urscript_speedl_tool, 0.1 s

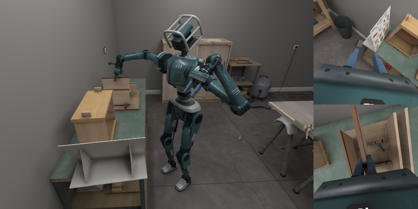R -391 586 1523, -34 94 -2, -7 0 100, 10. L 168 377 794, -60 70 -39, -54 1 84, 42. Base. Camera 840, 0 49 87, 100 0 0

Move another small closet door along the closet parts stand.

speedl(in_tool([-0.068, -0.118, 0.098, 0.03, 0.07, 0.05]), a=5) # right
rq_move(255) # right
speedl(in_tool([0.000, 0.000, 0.000, 0.00, 0.00, 0.00]), a=5) # left
rq_move(158) # left
set_base([0.000, 0.000, 0.00])
